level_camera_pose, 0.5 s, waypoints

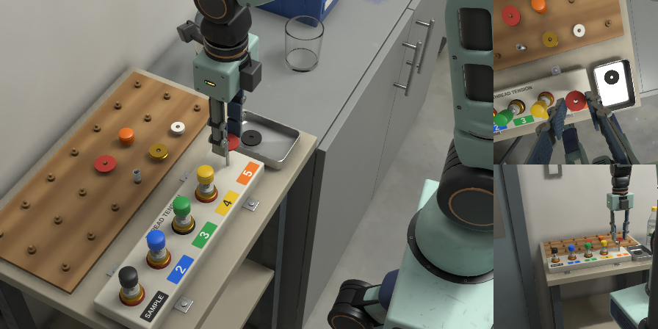R -23 854 804, 0 100 1, 47 -1 88, 37. Camera 961, 1 76 65, 100 -1 0
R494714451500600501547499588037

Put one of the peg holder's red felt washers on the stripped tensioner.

R494715451500600501547499588031
